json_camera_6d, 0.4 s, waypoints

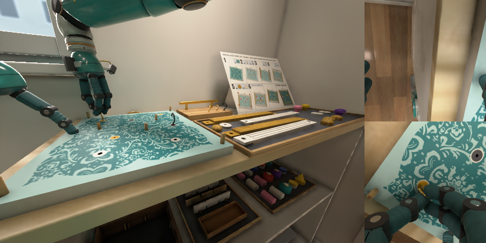R -245 -35 354, 8 96 26, 91 3 -41, 0, tips 0 -5 145, 12 6 147, -12 5 146. L -315 36 245, 14 92 37, 90 -27 33, 126, tips 0 75 146, 12 -74 147, -12 -74 147. Base. Head -23 17. Camera 924, 0 -96 -29
{"right": {"position": [-0.245, -0.035, 0.354], "rotation": [0.400, -0.271, 0.876, 0.913, 0.034, -0.407], "gripper": 0.000, "thumb": [0.000, -0.005, 0.145], "index": [0.012, 0.006, 0.147], "middle": [-0.012, 0.005, 0.146]}, "left": {"position": [-0.315, 0.036, 0.245], "rotation": [-0.403, -0.285, 0.870, 0.904, -0.274, 0.329], "gripper": 0.126, "thumb": [0.000, 0.075, 0.146], "index": [0.012, -0.074, 0.147], "middle": [-0.012, -0.074, 0.147]}, "base": [0.000, 0.000, 0.000], "head": [-0.399, 0.299]}

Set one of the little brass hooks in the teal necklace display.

{"right": {"position": [-0.246, -0.037, 0.356], "rotation": [0.400, -0.265, 0.877, 0.914, 0.039, -0.405], "gripper": 0.000, "thumb": [0.000, -0.004, 0.144], "index": [0.012, 0.005, 0.146], "middle": [-0.012, 0.004, 0.146]}, "left": {"position": [-0.316, 0.050, 0.247], "rotation": [-0.409, -0.271, 0.871, 0.909, -0.207, 0.362], "gripper": 0.118, "thumb": [0.000, 0.061, 0.150], "index": [0.012, -0.074, 0.147], "middle": [-0.012, -0.074, 0.147]}, "base": [0.000, 0.000, 0.000], "head": [-0.396, 0.300]}
